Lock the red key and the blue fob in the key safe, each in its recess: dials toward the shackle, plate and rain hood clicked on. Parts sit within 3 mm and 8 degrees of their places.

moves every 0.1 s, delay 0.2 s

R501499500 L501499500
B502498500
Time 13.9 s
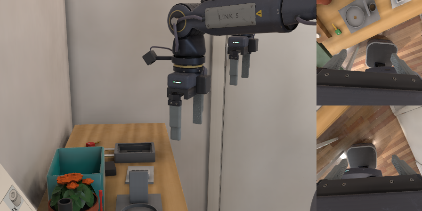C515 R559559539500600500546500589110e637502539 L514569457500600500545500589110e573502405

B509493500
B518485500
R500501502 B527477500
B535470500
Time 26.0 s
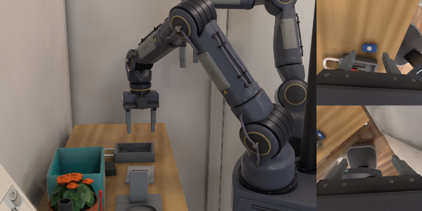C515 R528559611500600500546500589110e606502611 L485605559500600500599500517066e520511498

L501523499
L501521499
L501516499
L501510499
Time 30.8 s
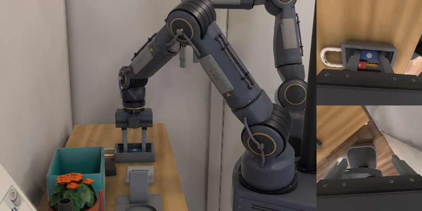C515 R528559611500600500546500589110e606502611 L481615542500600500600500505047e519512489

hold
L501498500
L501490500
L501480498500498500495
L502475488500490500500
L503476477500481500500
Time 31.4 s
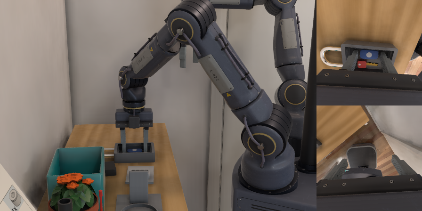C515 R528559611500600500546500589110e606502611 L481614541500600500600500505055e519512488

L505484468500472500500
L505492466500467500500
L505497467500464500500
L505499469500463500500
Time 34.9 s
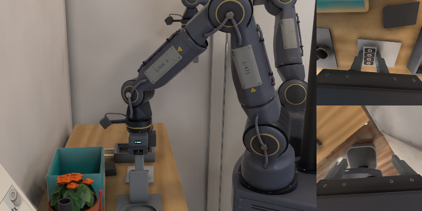C515 R528559610500600500546500589110e606502611 L486615499501600500499500600029e538504473

L498468510500518500500
L496469518500527500500
L493475525500532500500
L492484528500535500500
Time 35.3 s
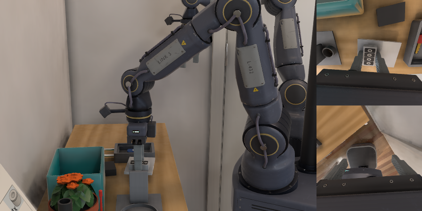C515 R528559610500600500546500589110e606502611 L486607501500600500512500599029e542503471

L492491528500535500500
L493495527500535500500
L493497527500535500500
L493497529500536500500
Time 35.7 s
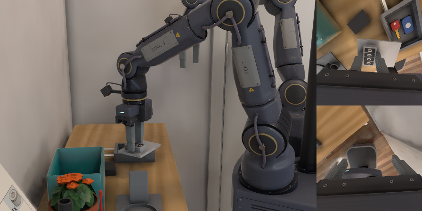C515 R528559611500600500546500589110e606502611 L483600511500600500557500582029e540503473

L492498530501535500500
L492499532501533501500
L491499533501530501500
L492498531500525500500
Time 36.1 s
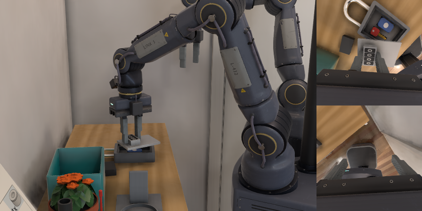C515 R528559611500600500546500589110e606502611 L479599524501600500590499544029e532505478

L494498524500518500500
L497499514500510501500
L499499506
hold
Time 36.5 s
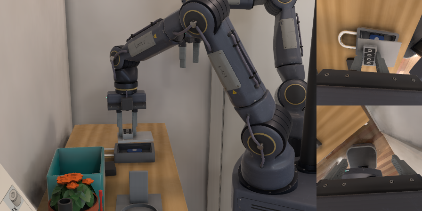C515 R528559611500600500546500589110e606502611 L476599536501600500600499509029e525508484

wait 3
L501499499
hold
L501499499
hold
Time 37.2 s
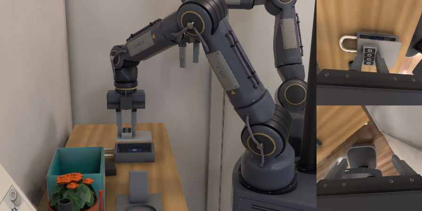C515 R528559611500600500546500589110e606502611 L475599537500600500600500505029e525508485

hold
L501505500
L501511500
L501515500
L500515500
L501512500
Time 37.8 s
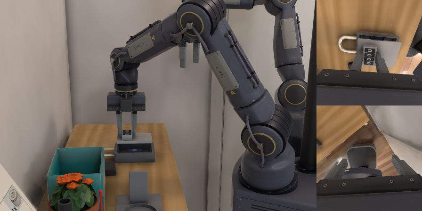C515 R528559611500600500546500589110e606502611 L475601537500600500600500505029e524509485

L501508500
L501504500
L501503500
L501502500
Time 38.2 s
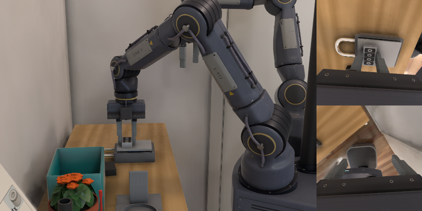C515 R528559611500600500546500589110e606502611 L475607537500600500600500505029e522510487

L501503500
L501503499
L501503499
hold
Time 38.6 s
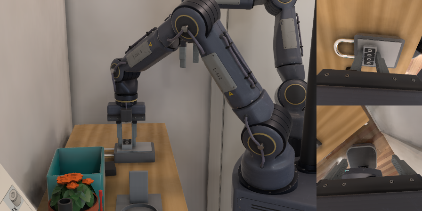C515 R528559611500600500546500589110e606502611 L475608538500600500600500505029e521511487

hold
L501504500500500500500
L501506500
L501508499
L501510499
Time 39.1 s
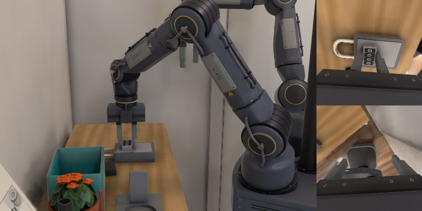C515 R528559611500600500546500589110e606502611 L475609538500600500600500505029e520511487

L501510499
L501510499
hold
L501509499
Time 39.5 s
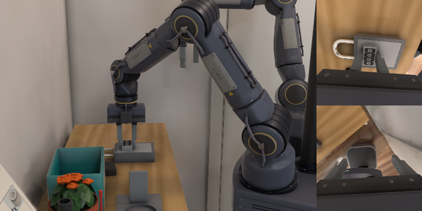C515 R528559611500600500546500589110e606502611 L475609538500600500600500505029e520511487

L501506499
L501502499
L501500499
L501497499
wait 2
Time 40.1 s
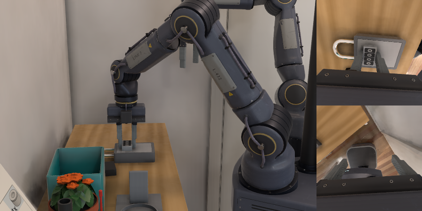C515 R528559611500600500546500589110e606502611 L475609538500600500600500505029e521511487

hold
L501499500
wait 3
L501499499500500500513
hold
hold
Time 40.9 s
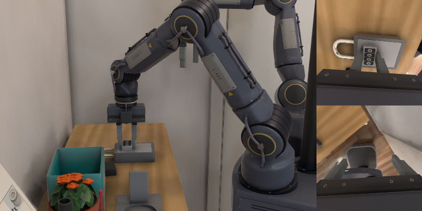C515 R528559611500600500546500589110e606502611 L475609538500600500600500505029e521511487

hold
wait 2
L501496500
L501488500
L499479496500500500514
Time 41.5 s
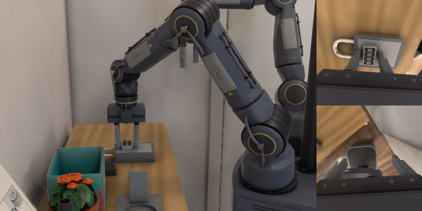C515 R528559611500600500546500589110e606502611 L475609537500600500600500505042e521511487

L494474485500497500500
L488478472500494500500
L484489461500492500500
L482501456500492500500
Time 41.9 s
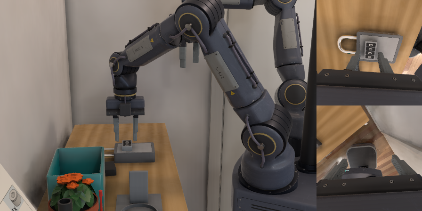C515 R528559611500600500546500589110e606502611 L474602535500600500600500507042e524509485

L482509456500492500500
L484512463500493500500
L490513474500495500500
L495511487
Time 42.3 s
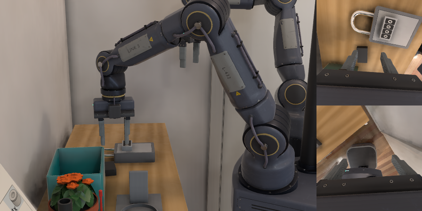C515 R528559610500600500546500589110e606502611 L467601519500600500598500518056e526509479

hold
hold
L501499500
hold
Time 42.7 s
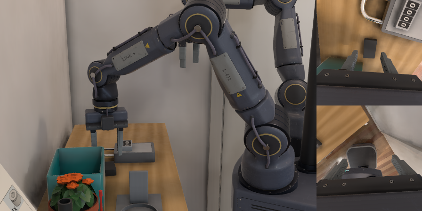C515 R528559610500600500546500589110e606502611 L464606511500600500597500522056e524510477

L501503500
L502511500
L502519500
L502521500
L501520500
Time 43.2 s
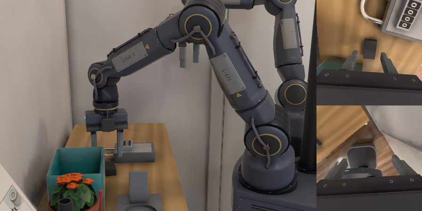C515 R528559610500600500546500589110e606502611 L464608511500600500598500522056e523510478

L501514500
L501508500
hold
hold
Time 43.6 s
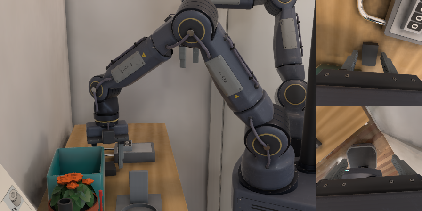C515 R528559610500600500546500589110e606502611 L464616511500600500598500522056e520513479

hold
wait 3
L501499501
hold
hold
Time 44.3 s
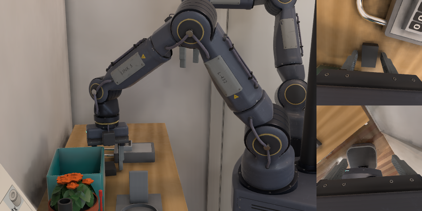C515 R528559610500600500546500589110e606502611 L464617511500600500598500522056e519513479

hold
L501499500500500500460
L501499500500500500460
L501499500500500500460
hold
L500499499500500500460
L500499499500500500490
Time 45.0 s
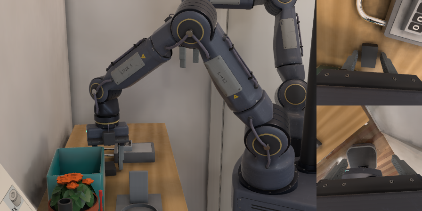C515 R528559610500600500546500589110e606502611 L464616512500600500598500522048e519513479

L501496500500500500490
L502488500500500500490
L502475502500501500500
L503461506500503500500
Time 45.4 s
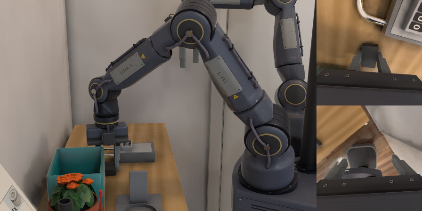C515 R528559610500600500546500589110e606502611 L464616512500600500598500522035e519513479

L507456515500506500500
L514464530500508500500
L519478542500509500500
L521493548500508500500
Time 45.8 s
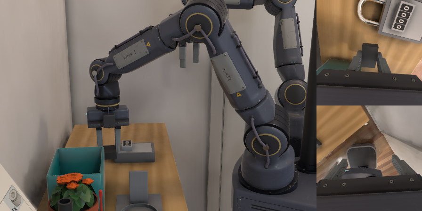C515 R528559610500600500546500589110e606502611 L465605513500600500598500519035e525509478

L520503544500506500500
L515506534500504500500
L510503520
L505501509
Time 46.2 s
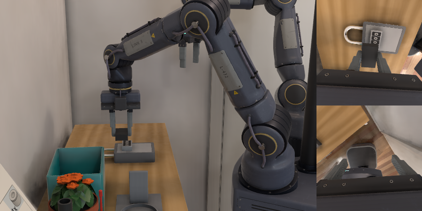C515 R528559611500600500546500589110e606502611 L473598532500600500600500507035e525508483

hold
hold
hold
hold
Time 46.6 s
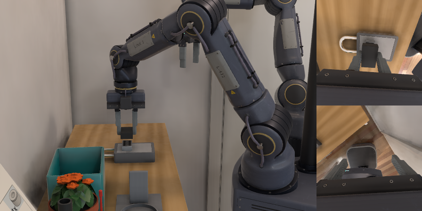C515 R528559611500600500546500589110e606502611 L475599538500600500600500505035e524509485

L501503500
L501507500
L501510500
L500510500
L501508499
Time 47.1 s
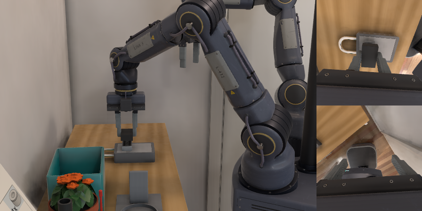C515 R528559611500600500546500589110e606502611 L475601538500600500600500505035e524509486

L501505499
L501503500
L501503500
L501503499
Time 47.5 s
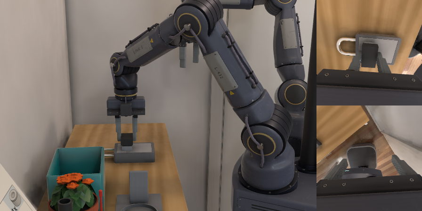C515 R528559611500600500546500589110e606502611 L475604538500600500600500505035e523510486

L501503499
L500505500
L500506500
L501506500
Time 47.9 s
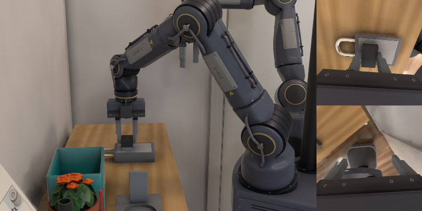C515 R528559611500600500546500589110e606502611 L475606538500600500600500505035e522510487

L501504499
L501503499
hold
L501501500
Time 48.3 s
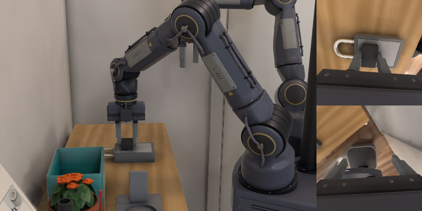C515 R528559611500600500546500589110e606502611 L475608538500600500600500505035e521511487

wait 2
L501503500
L501506500
L501508500
L501510500
L501510499
hold
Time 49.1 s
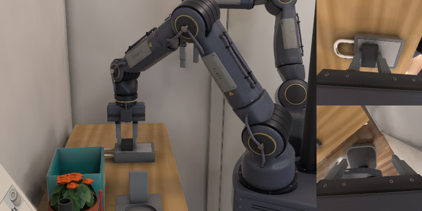C515 R528559610500600500546500589110e606502611 L475609538500600500600500505035e521511488

hold
L501509499
L501506499
L501503499
L501500499
L501498500
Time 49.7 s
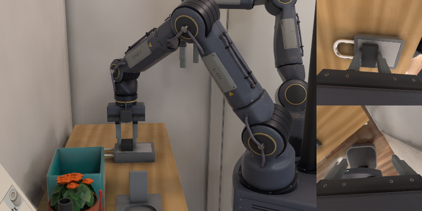C515 R528559611500600500546500589110e606502611 L475609538500600500600500505035e520511488

L501497500
hold
hold
L501499500
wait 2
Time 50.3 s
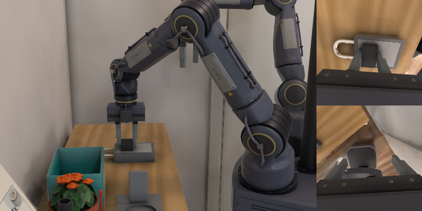C515 R528559610500600500546500589110e606502611 L475609538500600500600500505035e521511487

hold
L501499500500500500527
hold
hold
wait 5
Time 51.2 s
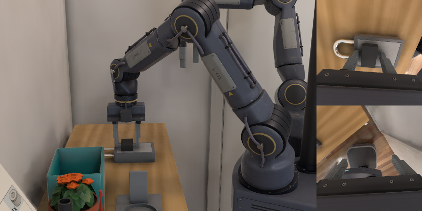C515 R528559611500600500546500589110e606502611 L475609538500600500600500505059e521511487

L501496499
L501488499
L502478499
L506467497
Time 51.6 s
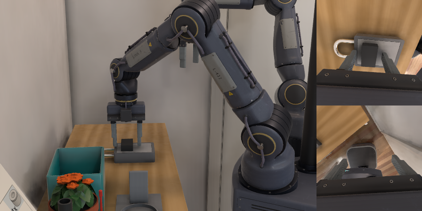C515 R528559611500600500546500589110e606502611 L475608538500600500600500506062e521511487

L512460494
L520459491
L525461488
L527465486
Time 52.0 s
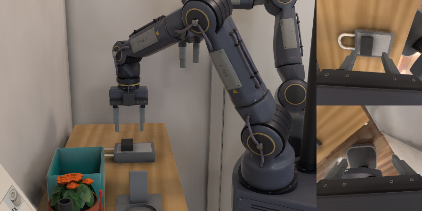C515 R528559611500600500546500589110e606502611 L479594536500600500600500505062e527507484

L526470487
L521477491
L513486494
hold
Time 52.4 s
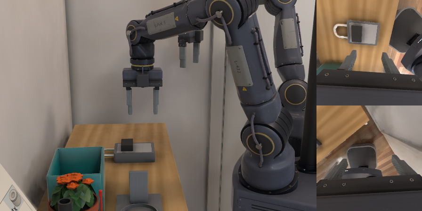C515 R528559610500600500546500589110e606502611 L489580531500600500600500506062e539503476

hold
hold
hold
hold
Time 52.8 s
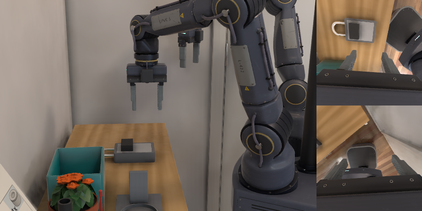C515 R528559611500600500546500589110e606502611 L491578530500600500600500505062e543502474

hold
hold
hold
hold
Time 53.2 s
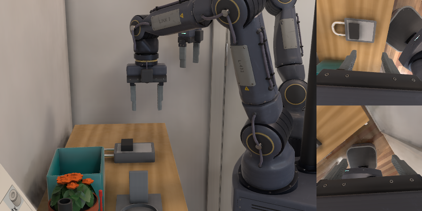C515 R528559611500600500546500589110e606502611 L491578530500600500600500505062e543502474

hold
hold
hold
hold
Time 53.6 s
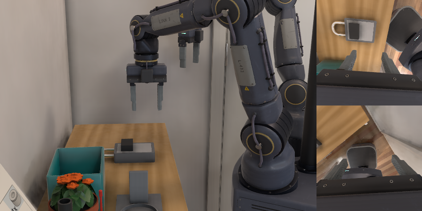C515 R528559611500600500546500589110e606502611 L491578530500600500600500505062e543502474

done
